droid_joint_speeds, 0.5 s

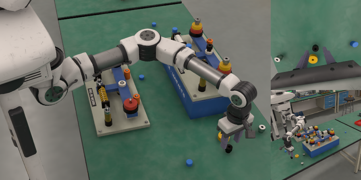R joints -3 96 95 78 83 86 16, 734 -348 854, 0 0 -100, -100 0 0, 46. Torso joints 586. Base. Camera 58 -898 1837, 36 65 -67, 87 -49 -1

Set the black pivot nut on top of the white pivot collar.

[0.00, -0.01, 0.00, -0.01, 0.00, 0.00, 0.00, 0.58, 0.000, 0.000, 0.000, 0.000]
